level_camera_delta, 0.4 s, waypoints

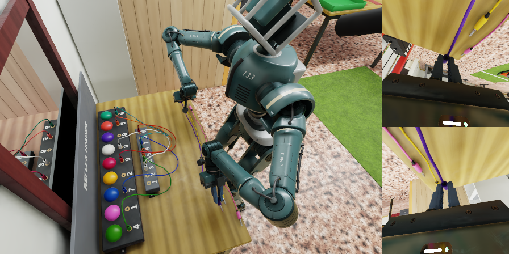R -39 845 914, -21 82 54, -96 -6 -29, 11. L 123 825 334, 16 81 -56, 92 9 39, 12. Base. Camera 930, 2 76 65, 100 -2 0

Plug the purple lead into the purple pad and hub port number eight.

R460448484473510500489 L432452558519484521489 B500500500
